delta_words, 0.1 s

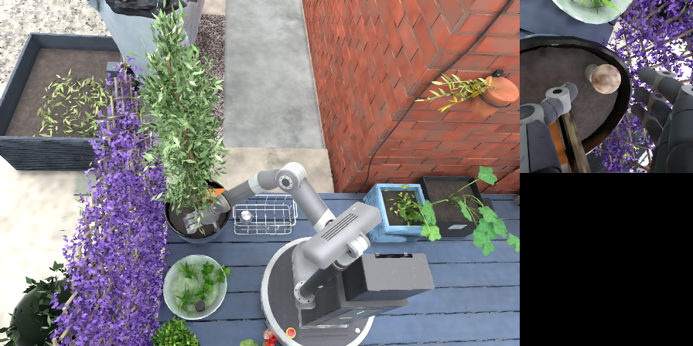R -182 1691 634, -53 84 -12, -75 -53 -39, 83, tips 0 -54 176, 30 51 178, 0 52 178, -30 51 178. Camera 2032, 8 87 49, 100 -9 0

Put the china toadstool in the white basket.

R left 15 down 24 near 3 tipaway 0t500500500i500500500m500500500r500500500
